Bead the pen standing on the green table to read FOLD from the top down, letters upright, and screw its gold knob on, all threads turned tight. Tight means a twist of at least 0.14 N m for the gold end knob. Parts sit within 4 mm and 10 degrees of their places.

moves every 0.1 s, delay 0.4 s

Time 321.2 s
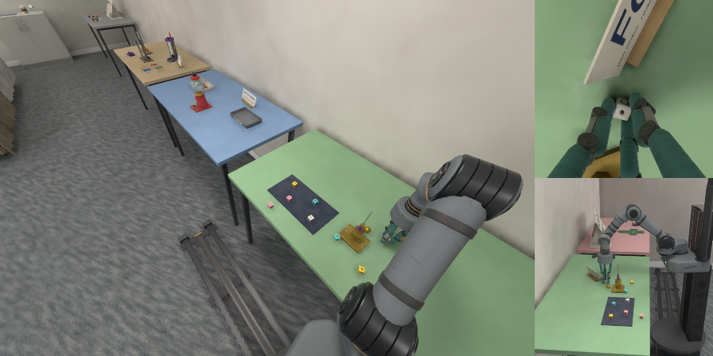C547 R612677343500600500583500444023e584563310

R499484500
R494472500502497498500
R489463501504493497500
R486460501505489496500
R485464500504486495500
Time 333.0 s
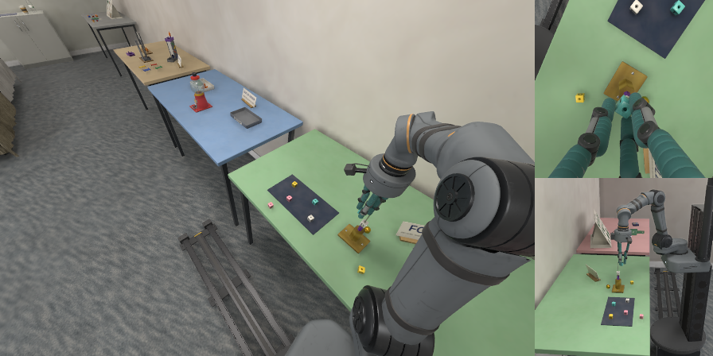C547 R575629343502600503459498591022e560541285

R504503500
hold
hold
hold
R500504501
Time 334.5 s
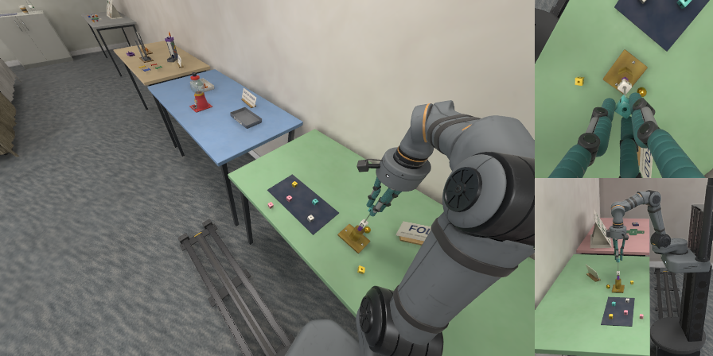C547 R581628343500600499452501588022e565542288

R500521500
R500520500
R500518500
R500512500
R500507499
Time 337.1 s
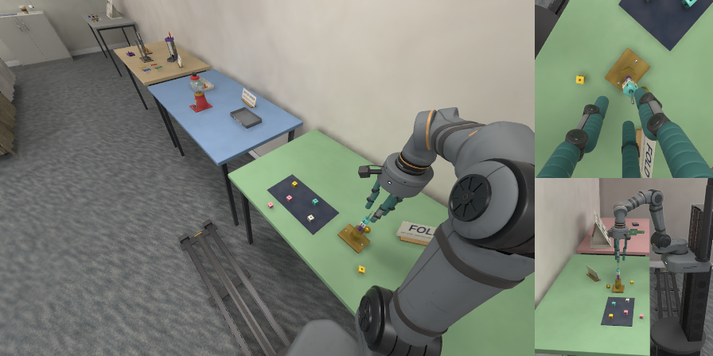C547 R581628339501600503448498586039e564541284

R498527481499484499500
R498528482498484499500
R498529483497484500500
R498529483496484501500
R499531484495484502500
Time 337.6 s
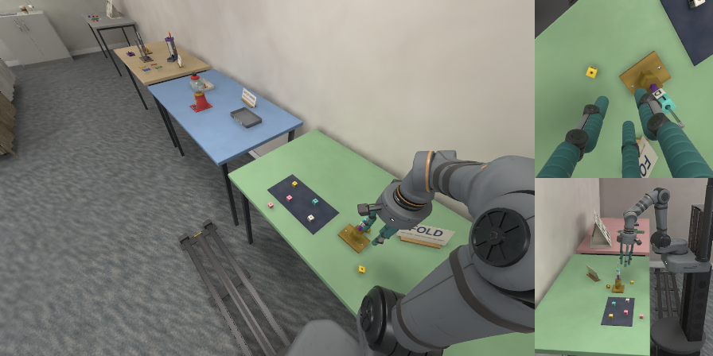C547 R581641327505600508426498568039e561539272

R499528487496488502500
R499521491497493501500
R499515494499497501500e496503517
R499514494499498501500e489504518
R499514494499498500500e491505516
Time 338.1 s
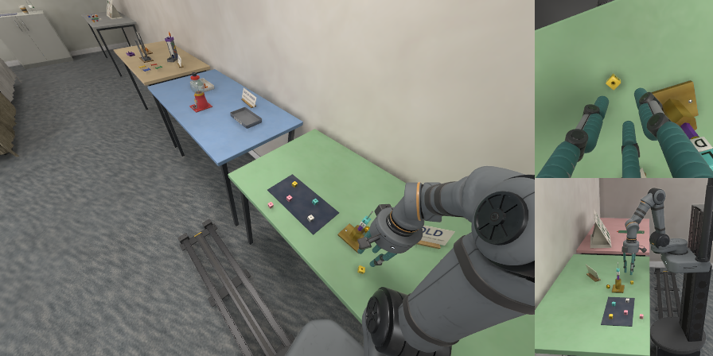C547 R580658318501600502409500542039e565540277

R500512496e495505513
R500509497e497504509
R500505498
hold
hold
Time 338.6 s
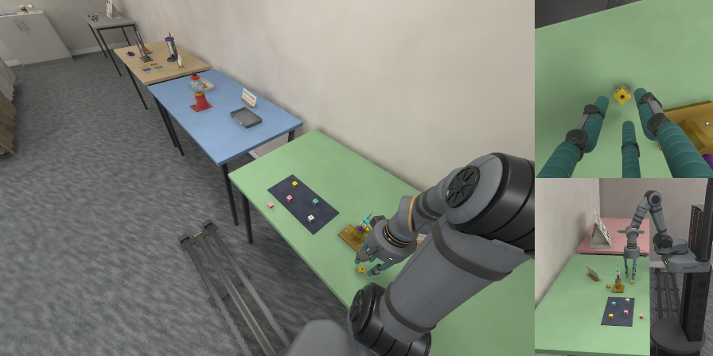C547 R580667314500600500407500537039e565542287

hold
R500504500
R500509500
R500513500
R500514500e505508513
R500512500e502508511
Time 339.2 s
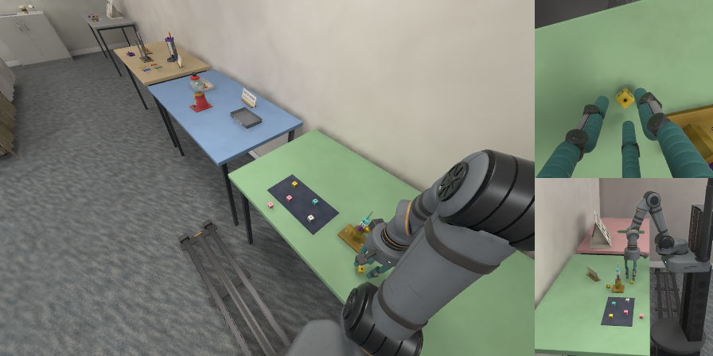C547 R579669314500600500407500537039e564543289

R500508500500500500461e501506506
R500505500
hold
hold
hold
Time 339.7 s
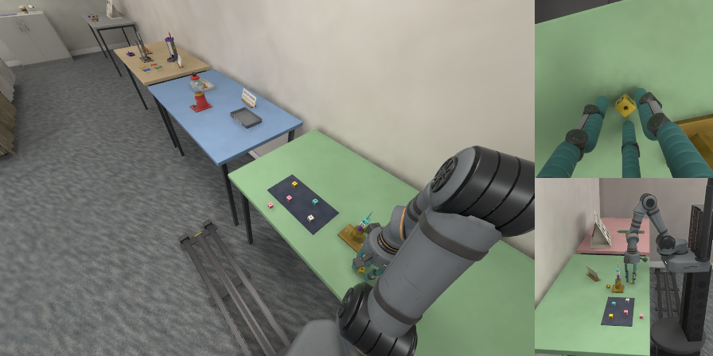C547 R579675314500600500407500537039e567547295

hold
hold
hold
hold
R500494500
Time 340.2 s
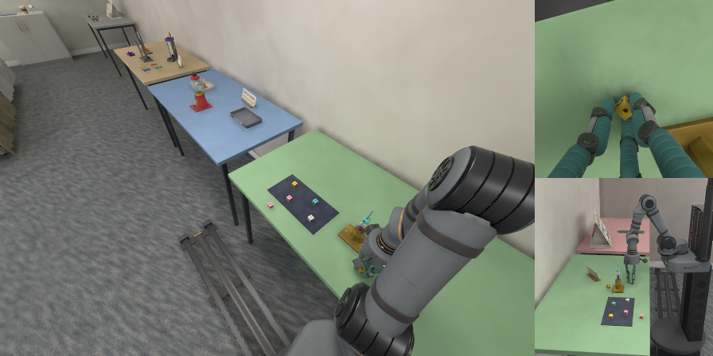C547 R579676314500600500407500537023e567547296

R500486501500501500500e486494488
R501473506501502499500e475491479
R501463510502505498500e469489474
R502458514504509498500e469489473
R502457517505513498500
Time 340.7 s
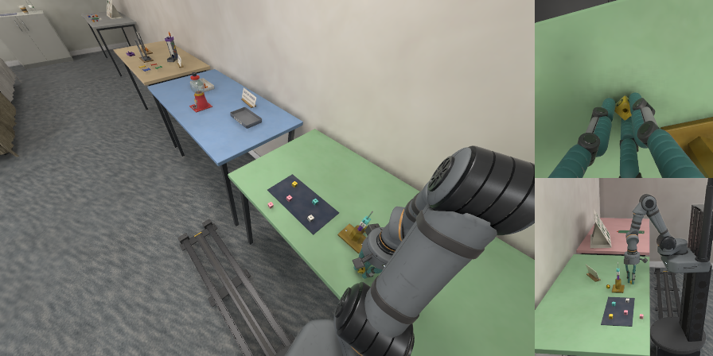C547 R579674314500600500407500537022e564546293

R503457520504515498500
R503456522503516500500
R502457523501516501500
R503458523499517502500
R503460525497516503500
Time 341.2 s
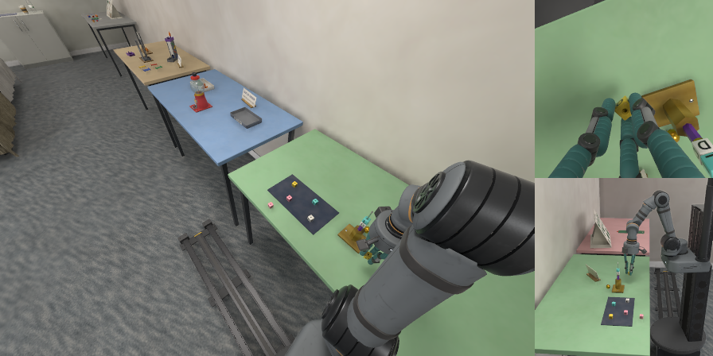C547 R580656320503600506413500549022e552541282

R503461526496514504500
R503468525496509503500
R503476523497505502500
R502487518
R502497513500501501500
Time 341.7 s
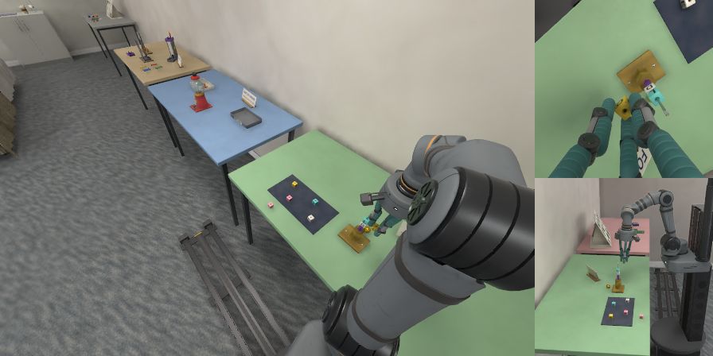C547 R581630334502600504433499574022e551541283

hold
R501501502500500500500
hold
hold
R500505500
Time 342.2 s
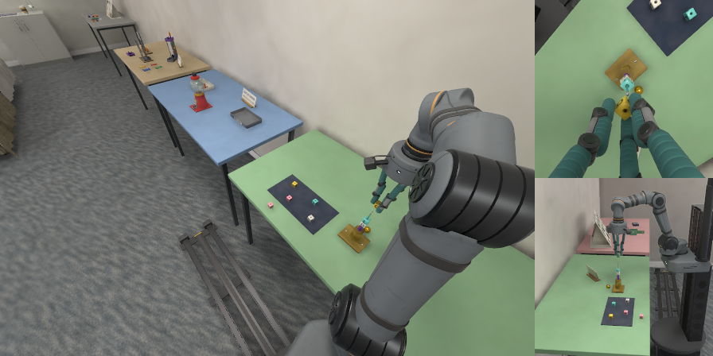C547 R582621343500600500438500579022e556544290

R499510500
R499513501
R499515501
R500512500
R500508500
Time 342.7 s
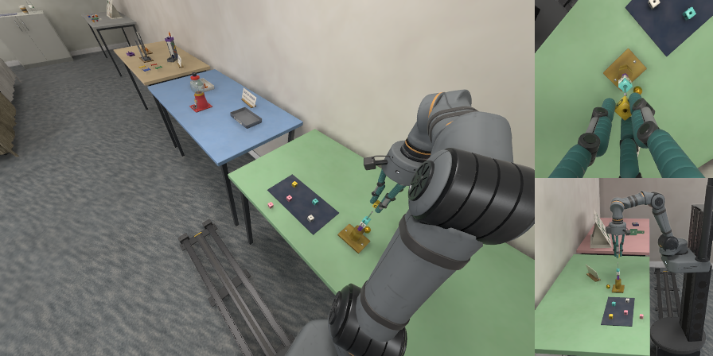C547 R582623343500600500438500579022e556544291

R500506500
R500507500
R499511500
R499516500
R499519500500501500500
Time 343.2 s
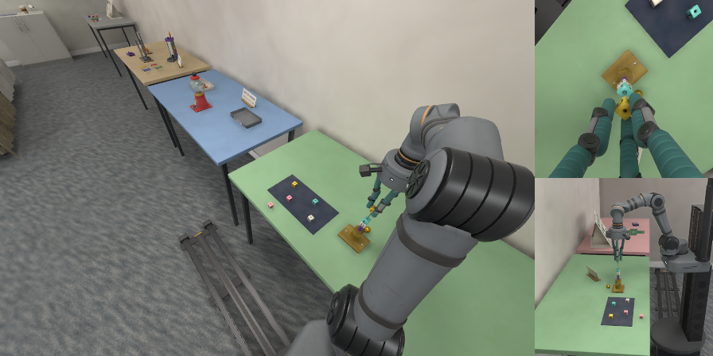C547 R582629343500600500438500579022e556544292

R500518500
R500513500
R500508499
hold
hold
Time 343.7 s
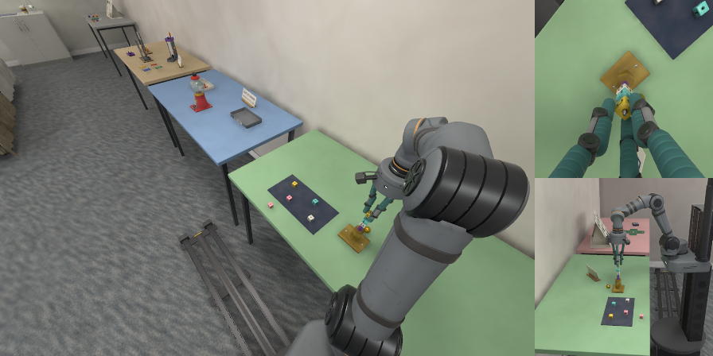C547 R582638343500600500439500579022e556546294

hold
R500500501500500500517
hold
R500500500
hold
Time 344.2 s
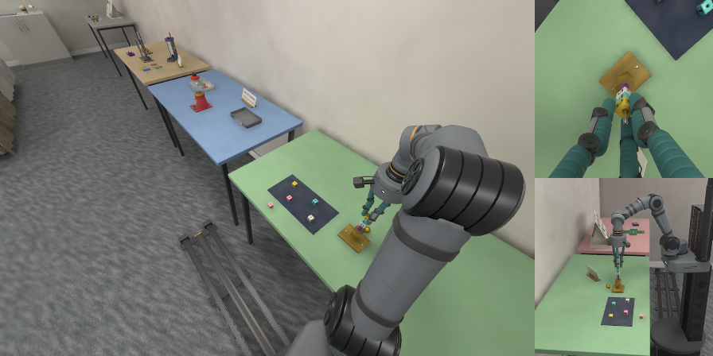C547 R582640343500600500439500579022e556546294

hold
hold
R500499500
R500492500
R499483500
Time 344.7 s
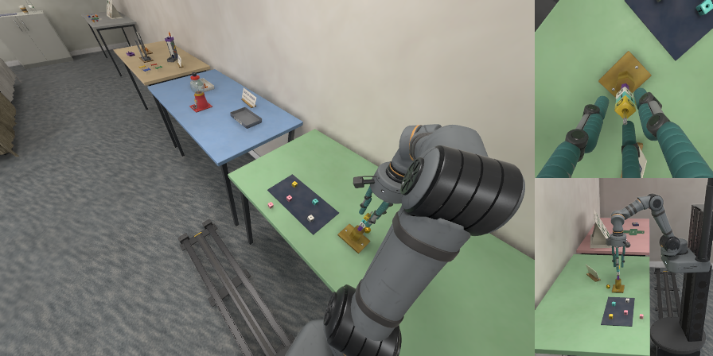C547 R582640343500600500439500579039e556546295

R496472502
R490466505501499500500
R475481513505496498500
R461502519508493496500
R458513521510490495500
R463515520512488495500
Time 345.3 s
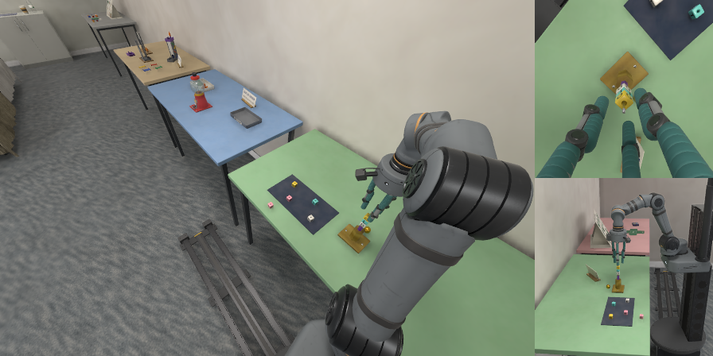C547 R579629344500600501439499579039e554544292

R469514517512487496500
R469514516511486496500e478499491
R467516516509485496500
R466518517507484496500
R465519518504483496500
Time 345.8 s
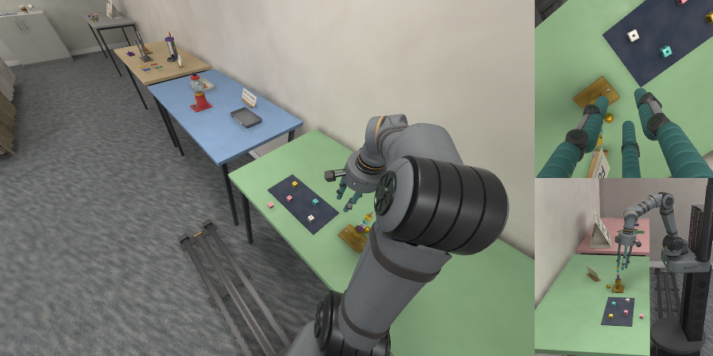C547 R561633354506598518426492567039e543543287

R464520518502482496500
R462520517500482497500
R464520516499483498500
R466520515495484498500
R469519514492485498500
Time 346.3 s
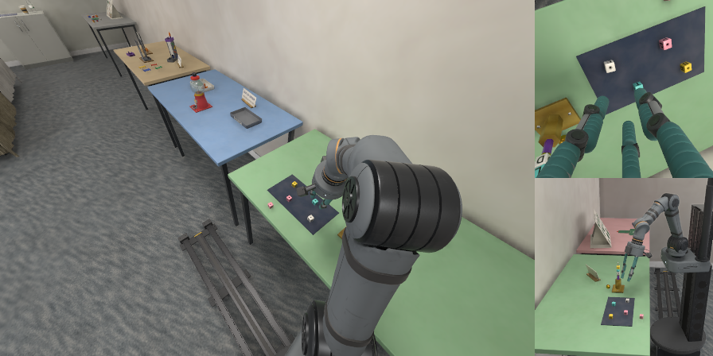C547 R543642363505595532409491541039e533544287

R471518513489486499500
R471519512488487499500
R469521513487488500500
R466522515487489500500
R466522515491493500500
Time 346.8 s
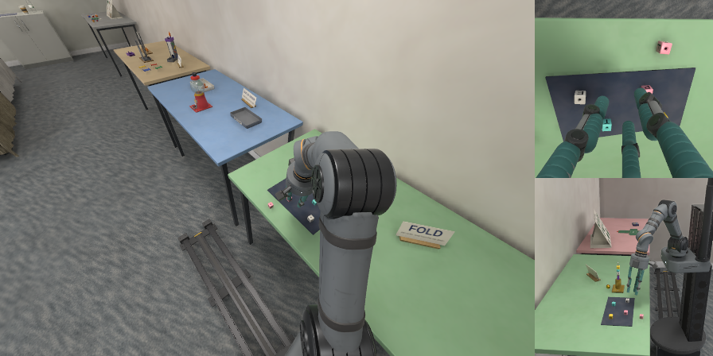C547 R524653371501597523401498512039e528550301

R469521514494496500500
R477515510
R487509508
R494503504
hold
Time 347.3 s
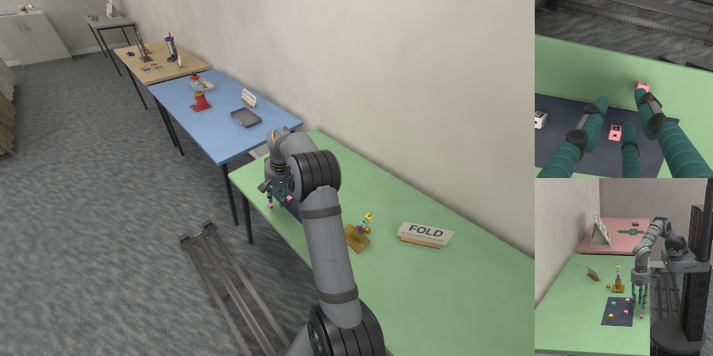C547 R507665378501600501400501493039e521569322

hold
hold
R500504501500501500500
R500509501500502500500
R500514501500502500500
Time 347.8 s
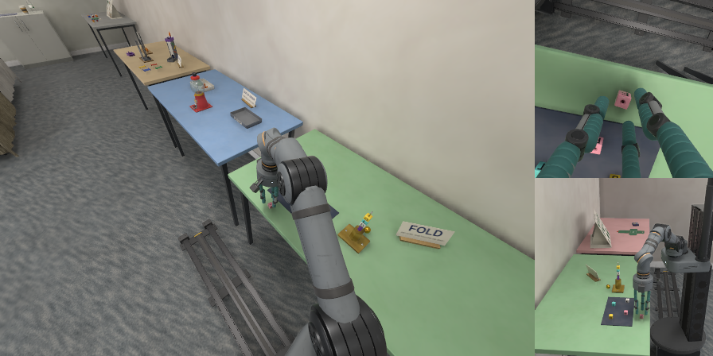C547 R501669380500600500400500492039e517577326

R500515501500502500500
R500512501
R500508500500500500461
R500505500
hold
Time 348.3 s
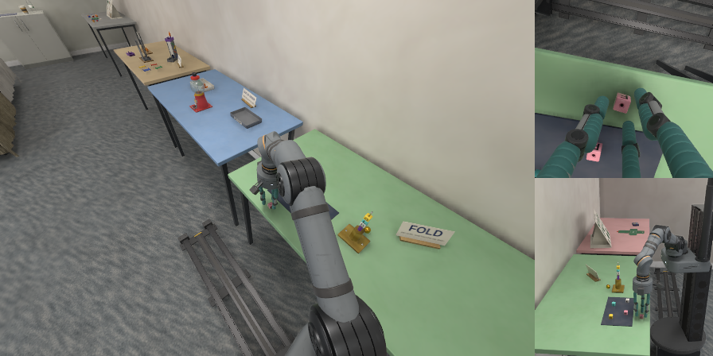C547 R501673381500600500400500495039e517579327

hold
hold
hold
hold
hold
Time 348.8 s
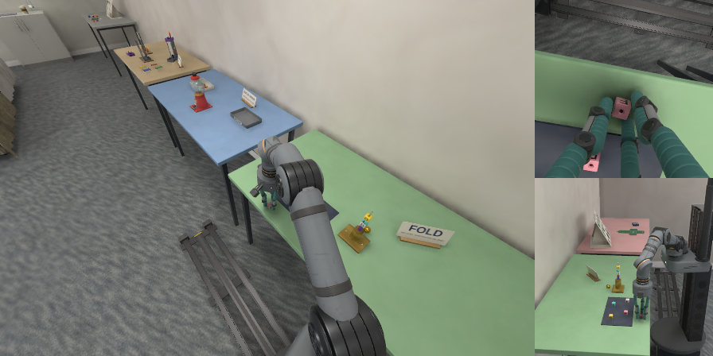C547 R501676381500600499400500495023e516581328

R501493500
R503484499501500500500
R513474494503500501500
R524467490506500501500
R532464487511499500500e514451462
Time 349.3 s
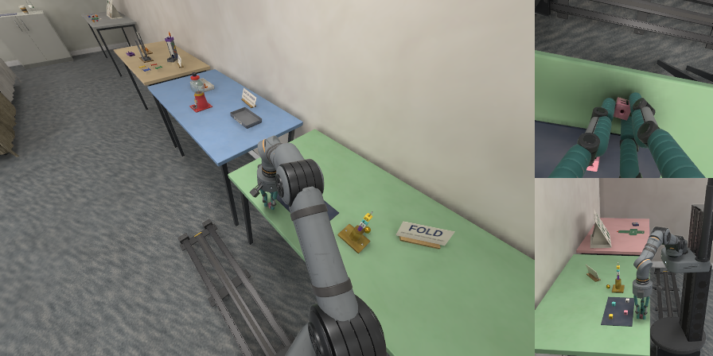C547 R501676381500600499400500495022e516581328

R535465485514499499500e513453453
R536466483515498498500
R538468483514498497500
R541470483510498496500
R540471482506498496500
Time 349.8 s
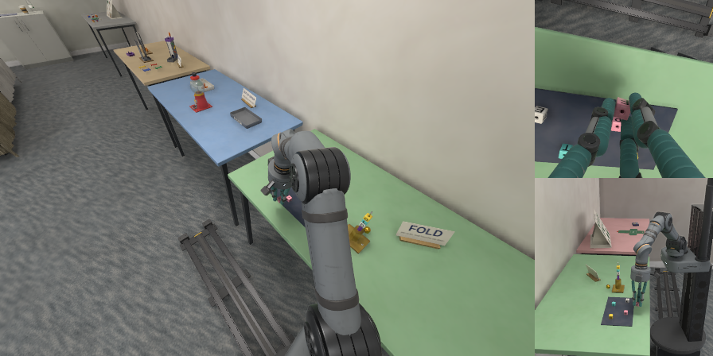C547 R513660377499599514400499494022e522564317

R541473482501498496500
R543474481497498496500
R543474480493498497500
R543475479489498498500
R543477479485498499500
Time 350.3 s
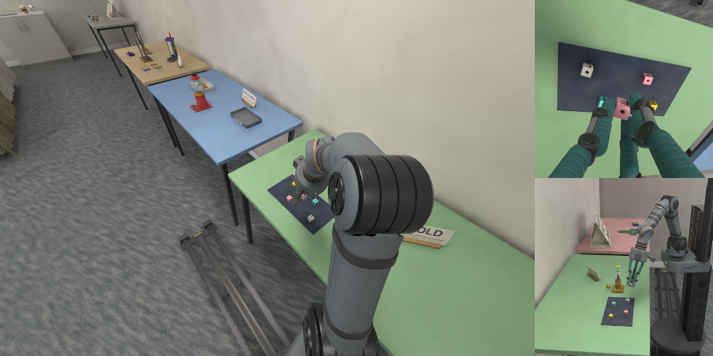C547 R534642368502594535401506491022e531545292

R544478479483498501500
R545480478483498503500
R544482478485499504500
R540487480490499503500
R535492483494499502500
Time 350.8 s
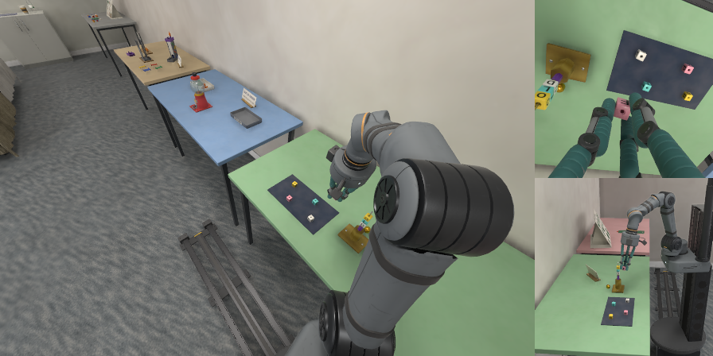C547 R560627355505599516401507485022e545542287

R524498488
R515501493
R507502497499501499500
R502501499
hold
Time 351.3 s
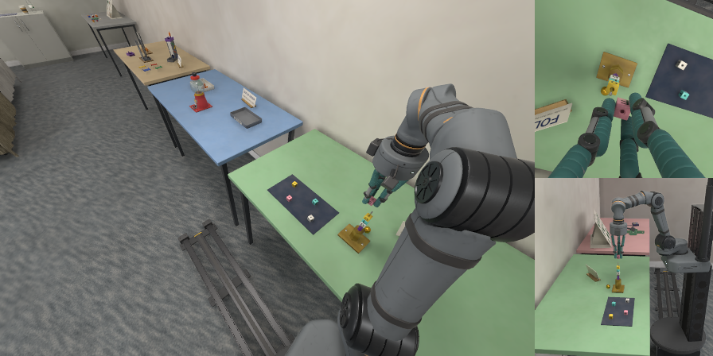C547 R579621346500600500402500482022e557543291

hold
R500504499
R499509499
R498513499
R498515498500499500500
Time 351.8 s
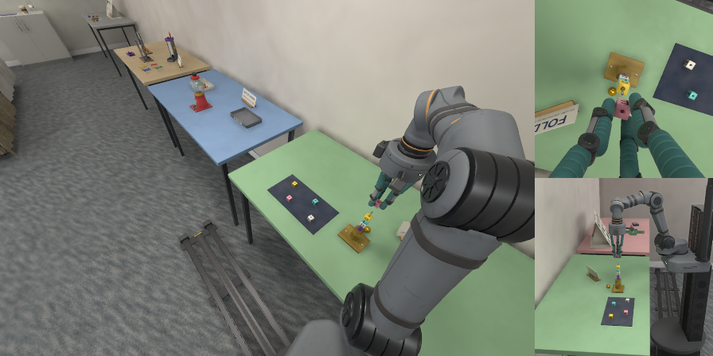C547 R581622345500600499401500483022e559543291

R499512498e496501501
R500508499e496501502
R500506500
R500507500
R501510500
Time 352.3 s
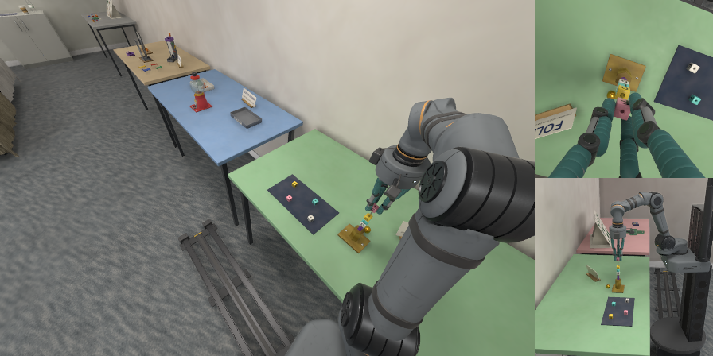C547 R581628344500600499402500482022e559543291

R500513500
R500511501
R500508500
hold
R500501500
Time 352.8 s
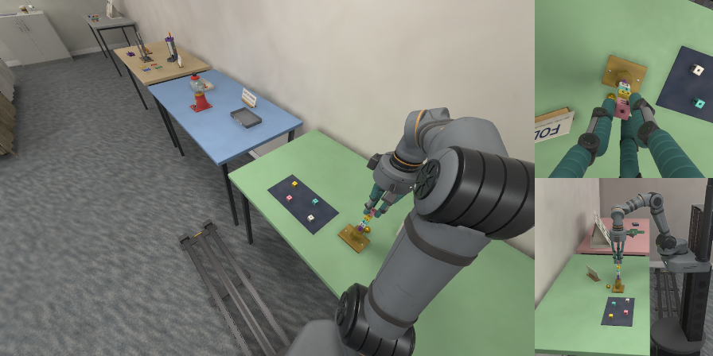C547 R581632344500600499402500482022e558544292

hold
hold
R500500500500500500517
hold
hold
hold
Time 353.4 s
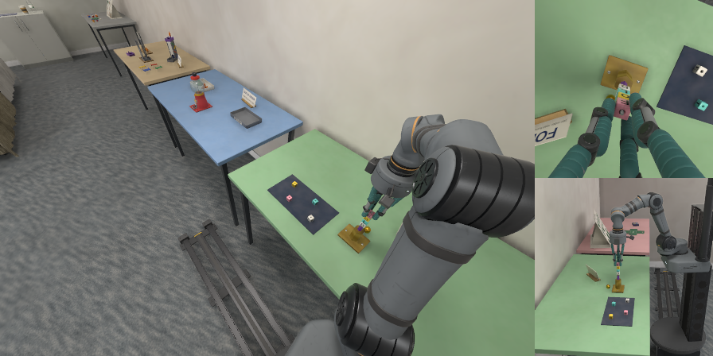C547 R581635344500600499402500482022e558544293

hold
hold
R500498500
R500492500
R500484500
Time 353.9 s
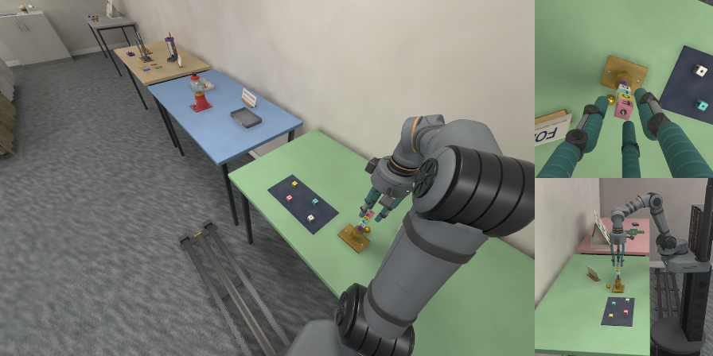C547 R581635344500600499402500482039e558544293

R501471501501498500500
R502461501501494500500
R506462503501489500500
R510471505501485500500
R513484507501483500500
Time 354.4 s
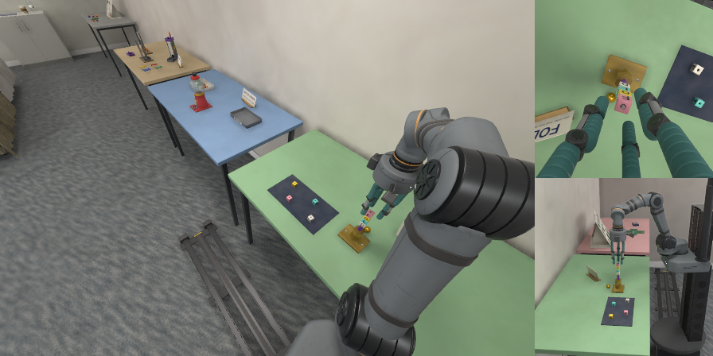C547 R581630344500600500402500482039e558544292

R515495508501482500500
R514504507501482499500
R512510506501482499500
R509514505501482499500
R508515504501482500500
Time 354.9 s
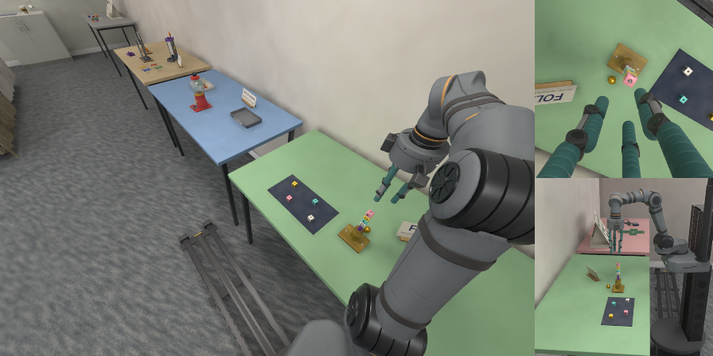C547 R587615347500600502411501455039e563543291

R507516503500483500500
R506516503500483499500
R505517503500483499500
R504517502501482500500
R504517502500482500500
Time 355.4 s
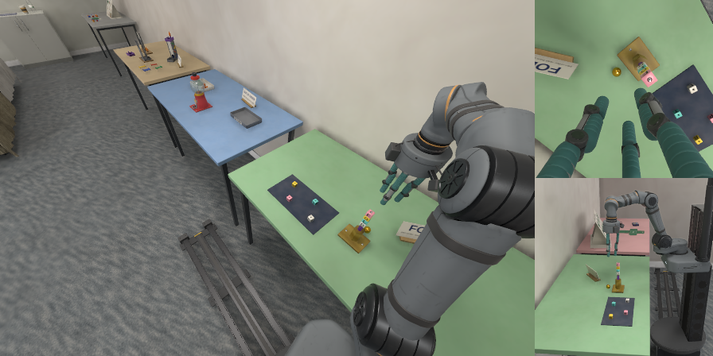C547 R591621350500600504429503430039e567544293

R504516502500483500500
R503517502500483499500
R503517501500483499500
R502517501500483500500e502503505
R502517501500482500500
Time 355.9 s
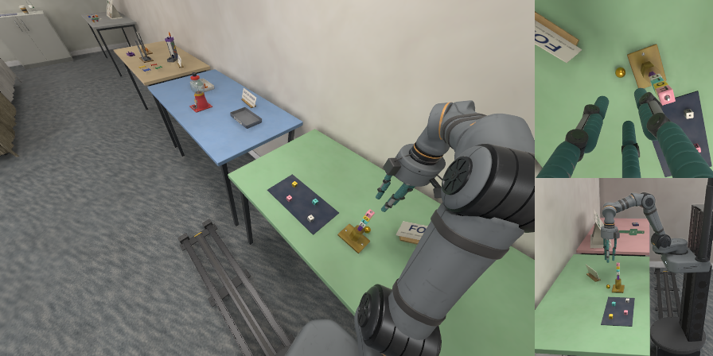C547 R594631351500600503456503410039e570545295

R502517501500482500500
R502517501500483500500
R502517501499483500500
R501517501499483500500
R501518500499483501500
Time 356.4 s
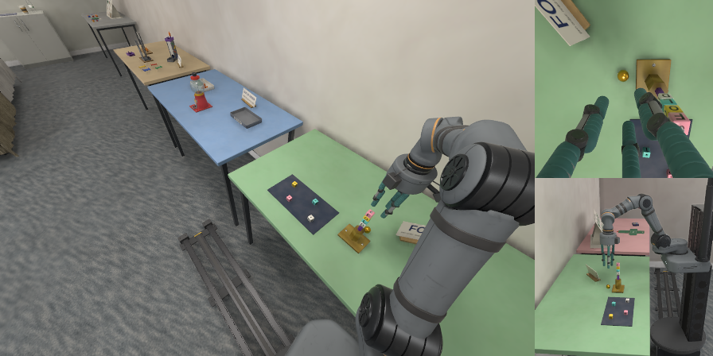C547 R595640352499600503488503401039e573547298

R502519500499482501500
R502522500499482501500
R501526500499484501500
R501530500499487501500
R501532501499490501500
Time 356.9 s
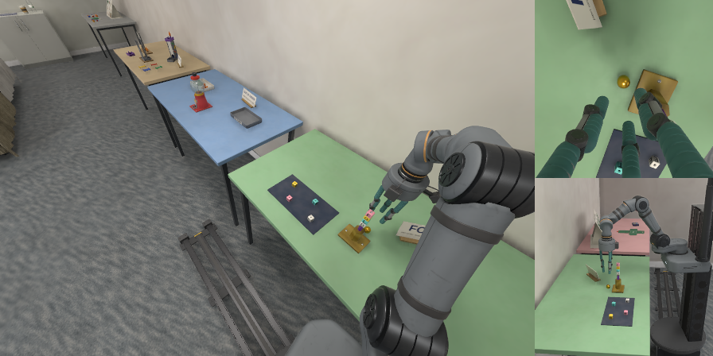C547 R596650352497600500521501402039e576550303

R500525501500495501500
R500516500
R500507499
hold
hold
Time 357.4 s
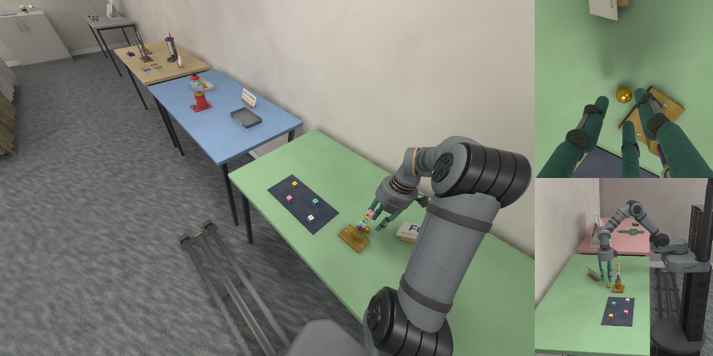C547 R596666352495600497546499411039e581557311

hold
R499504500500500500496
R499510500
R499514500
R499515500
R499513499
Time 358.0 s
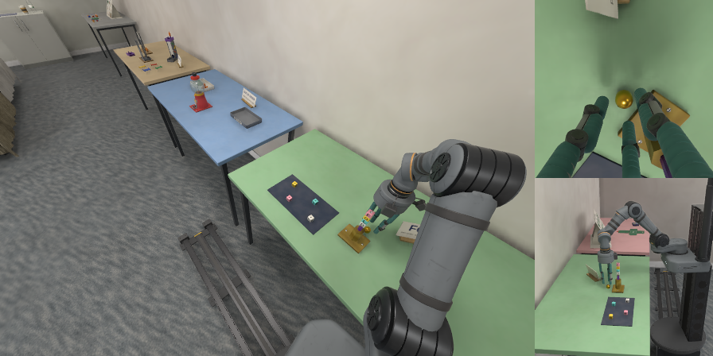C547 R597668352495600497545500411039e582558312

R499509500500500500483
R500504500
R500502500
hold
hold
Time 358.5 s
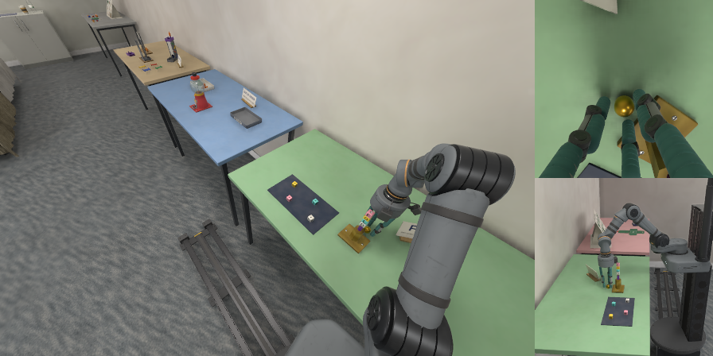C547 R596675352495600497545500411035e583561315

R500494500500500500493
R500485500
R499470500501500499500
R499459500502500498500
R498452498503500498500
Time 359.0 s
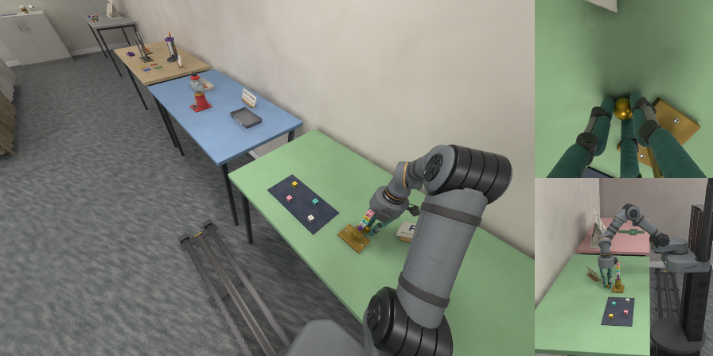C547 R596676352495600497545500411024e583561315

R497450498503500498500e483479473
R494450497502501499500
R492449497
R490450495
R488451493498500501500
